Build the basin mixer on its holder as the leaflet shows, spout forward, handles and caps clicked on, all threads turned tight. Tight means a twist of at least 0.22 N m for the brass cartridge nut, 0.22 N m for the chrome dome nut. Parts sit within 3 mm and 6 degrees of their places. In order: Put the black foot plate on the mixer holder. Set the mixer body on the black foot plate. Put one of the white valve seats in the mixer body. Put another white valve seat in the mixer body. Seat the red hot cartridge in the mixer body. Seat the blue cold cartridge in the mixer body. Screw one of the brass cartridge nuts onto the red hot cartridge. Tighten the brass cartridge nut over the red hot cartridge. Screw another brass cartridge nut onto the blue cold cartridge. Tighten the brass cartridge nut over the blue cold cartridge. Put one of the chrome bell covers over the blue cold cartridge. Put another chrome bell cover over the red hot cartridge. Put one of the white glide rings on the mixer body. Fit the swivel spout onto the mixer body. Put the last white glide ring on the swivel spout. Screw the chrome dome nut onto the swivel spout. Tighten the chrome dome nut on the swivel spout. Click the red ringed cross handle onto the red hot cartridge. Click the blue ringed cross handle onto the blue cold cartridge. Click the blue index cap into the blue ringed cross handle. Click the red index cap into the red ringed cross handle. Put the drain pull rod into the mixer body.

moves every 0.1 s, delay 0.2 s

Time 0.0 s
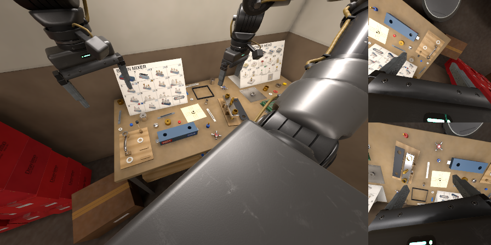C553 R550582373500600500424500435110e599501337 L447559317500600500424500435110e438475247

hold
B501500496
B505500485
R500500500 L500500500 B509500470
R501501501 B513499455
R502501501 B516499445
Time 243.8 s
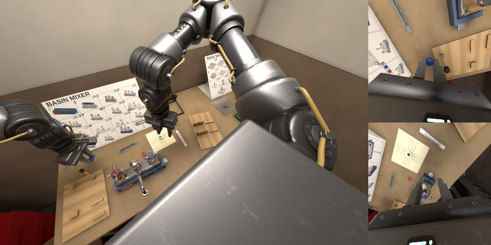C553 R481613322500600499596500474040e517520361 L399634299499600500493500400018e376533250

R533484539e558486500 L558481503500519500500
R532485537e555494499 L558481502500519500500
R526491530e541501499 L558481502500518500500
R516501519 L558481502499518499500
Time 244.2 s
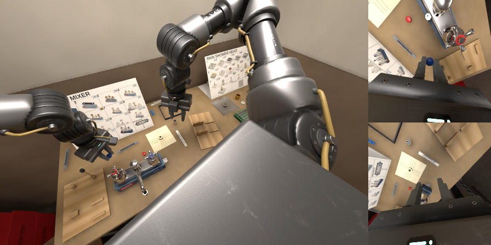C553 R494606338500600499596500474040e543516364 L423627300499600500467500405018e387526259

R507506509 L558482502500518499500
R502505503 L557482502500519500500
L553483501500518500500
L547486501500515500500
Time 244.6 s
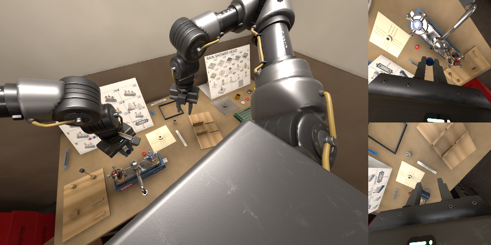C553 R500606345500600499596500474040e555517364 L446619301500600500444500417018e402519267

L535496501500511499500
L519508501
L505513501500502500500
L500509500
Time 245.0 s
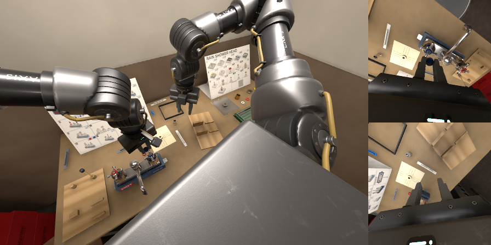C553 R500607345500600500596500474040e554517364 L463615302500600500429500429018e416516273

hold
hold
hold
hold
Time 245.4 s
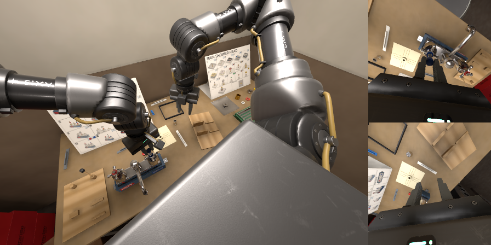C553 R500607345500600500596500474040e555517364 L464619302499600500429500430018e418518275

hold
R499500500 L498500500
R499500500
hold
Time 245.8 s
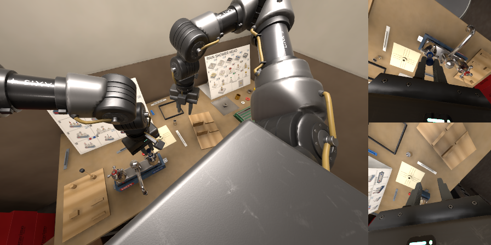C553 R500607345500600500596500474040e555517364 L464619302499600500429500430018e418518275

hold
L500506499
L501512499
L501515499
L500514499
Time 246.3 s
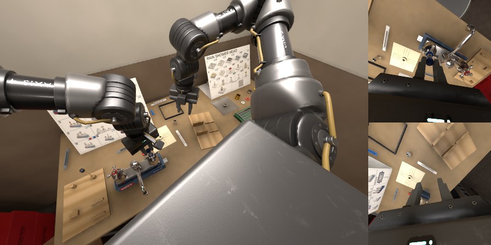C553 R500607346500600500596500474040e554517364 L464619302499600500429500430018e418519275

L500511499
L500507500
L500504500
L500504500
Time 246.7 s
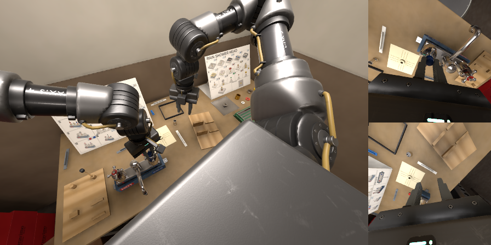C553 R500607345500600500596500474040e554517364 L464625302500600500429500430018e418523276

hold
hold
hold
hold
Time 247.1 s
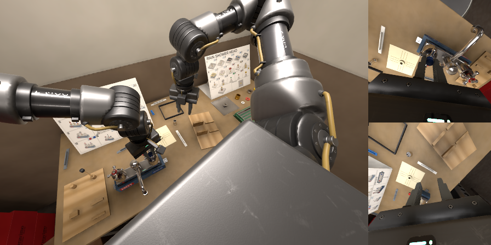C553 R500607345500600500596500474040e554517364 L464626302499600500429500430018e418524277

hold
hold
L500500499
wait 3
L500503499
L500506499
L500508500
L500511500
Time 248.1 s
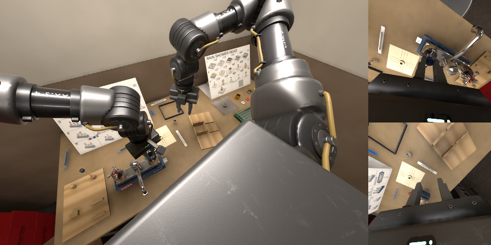C553 R500607345500600500596500474040e554517364 L464627302500600500429500430018e418524277

R499500500 L500511499
hold
hold
hold
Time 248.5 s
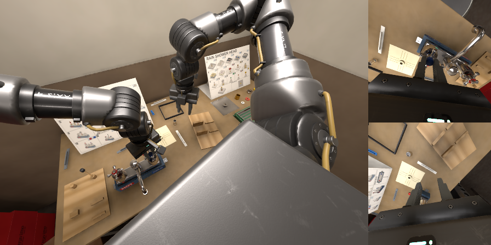C553 R500607346500600500596500474040e554518365 L464627302499600501429500429018e418525278

hold
L500508499
L500505499
L500502499
L500499499
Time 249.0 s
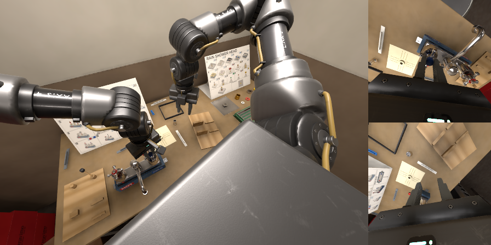C553 R500607345500600500596500474040e554517365 L464627302499600501429500430018e418525277

L500498499
hold
hold
L500498499500500500511
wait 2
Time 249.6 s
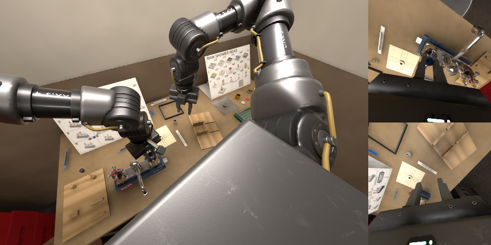C553 R500606345500600500596500474040e554517364 L464627302500600500429500430018e418524277

hold
L500495500
L500487500
R498498499500499500500 L493483499500496500507
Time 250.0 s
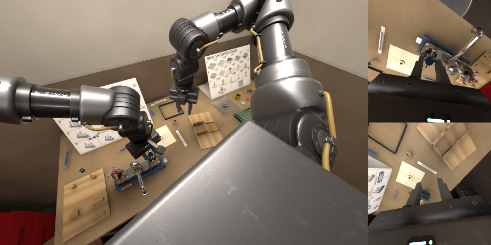C553 R500606345500600500596500474040e554517364 L464626302500600500429500430029e418524277

R496494497500498500500 L482486496500491500500
R486499492500494500493 L467493492500483500500
R473512486500489500500 L453499489500476500500
R461524481500485500500 L444503489500472499500
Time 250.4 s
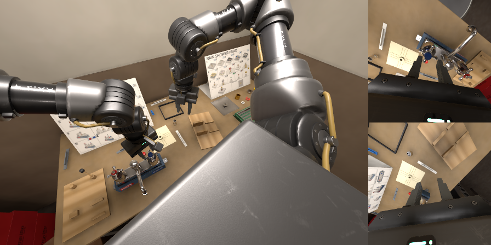C553 R499606345500600500597500475040e553517364 L461621301499600500433500426036e415520274

R455529479500483500500 L442505489500471499500
R453531477500482500500e436515496 L443505488500471500500e458503472
R454531476500481501500 L444504487500471500500e461502470
R455531476500481501500 L445503488500471500500
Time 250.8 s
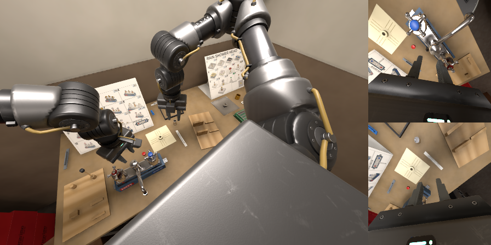C553 R486613338501600500600499493033e535520365 L441621297500600500464500407036e397521265

R455530476500481501500 L445503488500471500500
R454531477500481500500 L444504488500471500500
R454531477500481500500 L443504488500471500500
R456531478500482501500 L446504489500472500500
